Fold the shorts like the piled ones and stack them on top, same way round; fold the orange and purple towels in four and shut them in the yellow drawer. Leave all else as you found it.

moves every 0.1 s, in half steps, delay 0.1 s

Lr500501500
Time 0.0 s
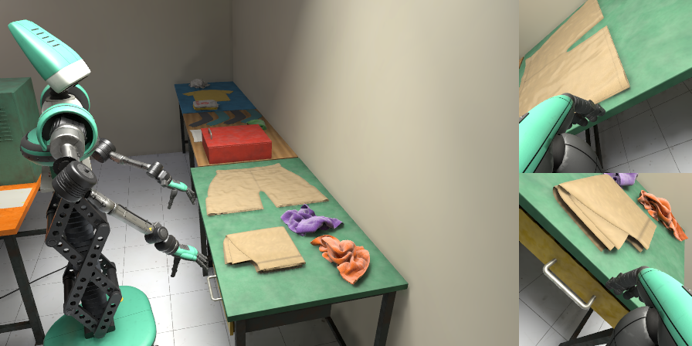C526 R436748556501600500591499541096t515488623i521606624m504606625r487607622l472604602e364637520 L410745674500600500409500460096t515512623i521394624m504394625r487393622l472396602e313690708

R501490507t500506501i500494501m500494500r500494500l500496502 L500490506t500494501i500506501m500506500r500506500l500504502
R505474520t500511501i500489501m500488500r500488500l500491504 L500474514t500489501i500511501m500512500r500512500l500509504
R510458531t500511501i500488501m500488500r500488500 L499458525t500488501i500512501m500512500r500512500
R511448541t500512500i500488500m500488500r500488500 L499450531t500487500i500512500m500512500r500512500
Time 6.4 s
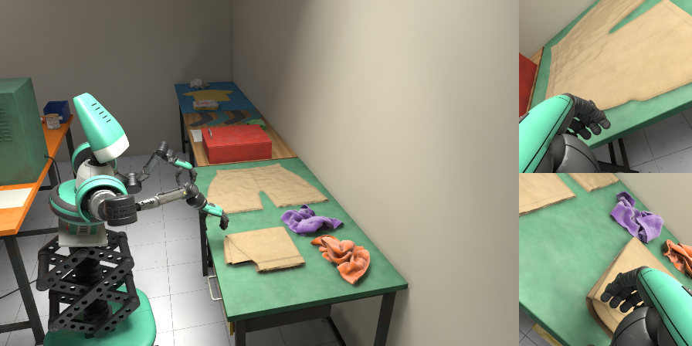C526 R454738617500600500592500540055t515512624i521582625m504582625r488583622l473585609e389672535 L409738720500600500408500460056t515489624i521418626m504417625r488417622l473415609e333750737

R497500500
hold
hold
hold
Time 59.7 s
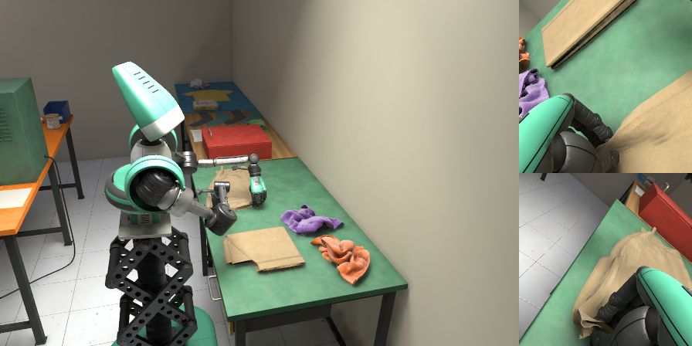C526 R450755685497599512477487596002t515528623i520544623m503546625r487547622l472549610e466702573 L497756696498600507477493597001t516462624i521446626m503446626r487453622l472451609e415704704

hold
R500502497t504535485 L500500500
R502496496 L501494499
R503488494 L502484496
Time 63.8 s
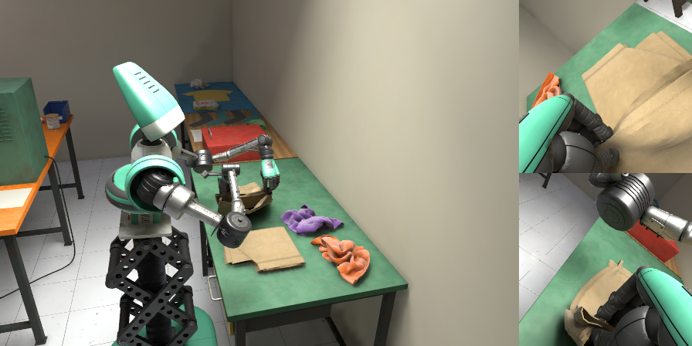C526 R463715644497599512477487597000t515530623i521545624m503546625r487547622l472549610e480688531 L511714655498600507477493597000t517462624i522446626m502448626r487453621l472451609e437698693

R513484447 L514484445
R514486445 L514486445
R516488444 L514486445
R516490444e483478444 L516488444
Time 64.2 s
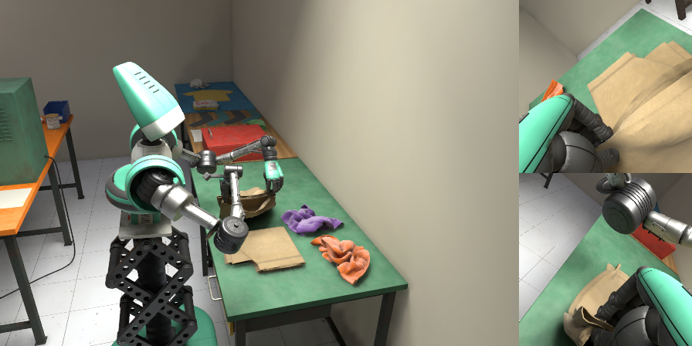C526 R467711632498599512477487597000t515530623i521545624m503546625r487547622l472549610e477686520 L514711643498600507477493597000t517462624i522446626m502448626r487453621l472451609e442696687

R514492445 L516492444
R510494455 L511494454
R507498469 L507496469
R503498486 L503498486
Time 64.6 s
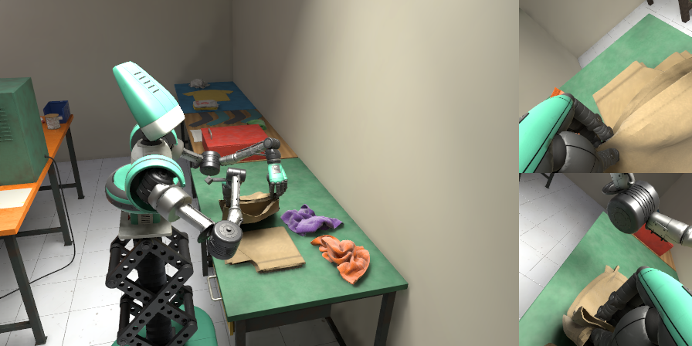C526 R469710621498599512477487596000t515530623i521545624m503546625r487547622l472549610e473682510 L517710632498600507477493597000t517461624i522446626m502448626r487453621l472451609e446695681

L502498496
hold
hold
hold
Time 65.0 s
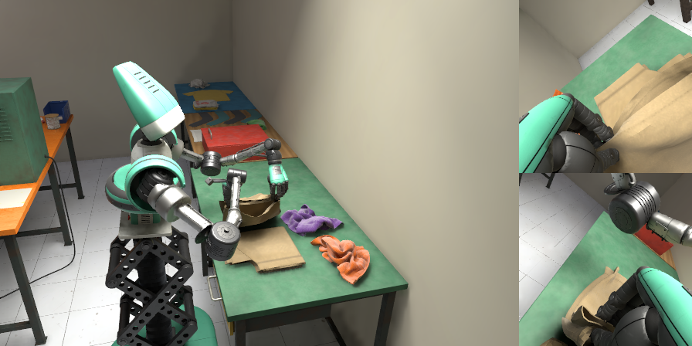C526 R470710620497599512477488597000t515530623i521545624m503546625r487547622l472549610e473682510 L517710631498600507477493597000t517461624i522446626m502448626r487453621l472451609e446695681

hold
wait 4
R503504489 L502504490
R505510479 L503510480e504496499
R507516469 L507516469e507492499
